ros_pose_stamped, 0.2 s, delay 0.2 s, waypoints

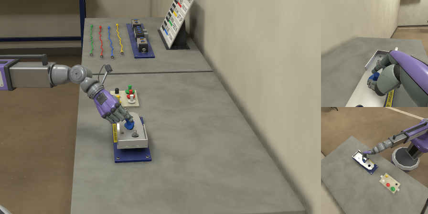R 850 18 77, 62 34 -71, 51 -86 3, 3, tips 15 31 121, 16 65 123, 6 35 82, -8 29 73, -17 31 65. Base. Camera 1394 -1436 797, -26 88 -40, 96 29 2
pose: {position: {x: 0.8495, y: 0.0178, z: 0.0766}, orientation: {x: -0.891, y: -0.249, z: -0.370, w: 0.086}}
gripper: {position: 0.0035}
thumb: {thumb_x: 0.0151, thumb_y: 0.0313, thumb_z: 0.1214}
index: {index_x: 0.0160, index_y: 0.0650, index_z: 0.1227}
middle: {middle_x: 0.0065, middle_y: 0.0346, middle_z: 0.0820}
ring: {ring_x: -0.0083, ring_y: 0.0295, ring_z: 0.0732}
little: {little_x: -0.0174, little_y: 0.0309, little_z: 0.0647}
base: {forward: 0.0000, left: 0.0000, turn_left: 0.000}

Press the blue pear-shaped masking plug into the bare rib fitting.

pose: {position: {x: 0.8468, y: 0.0160, z: 0.0804}, orientation: {x: -0.891, y: -0.247, z: -0.370, w: 0.086}}
gripper: {position: 0.0105}
thumb: {thumb_x: 0.0146, thumb_y: 0.0272, thumb_z: 0.1215}
index: {index_x: 0.0148, index_y: 0.0685, index_z: 0.1225}
middle: {middle_x: 0.0065, middle_y: 0.0361, middle_z: 0.0860}
ring: {ring_x: -0.0083, ring_y: 0.0317, ring_z: 0.0781}
little: {little_x: -0.0175, little_y: 0.0320, little_z: 0.0705}
base: {forward: -0.0002, left: 0.0002, turn_left: 0.000}
